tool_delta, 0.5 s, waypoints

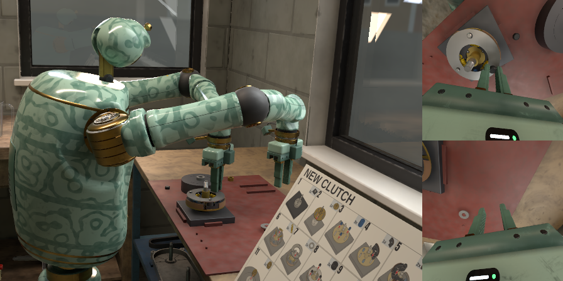R 228 461 1415, -1 100 0, 67 0 74, 32. L 40 488 1421, 0 100 0, 45 0 89, 14. Base. Camera 571, 1 24 97, 100 -5 0

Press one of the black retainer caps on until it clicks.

R500500500 L500501509500500500493 B500500500
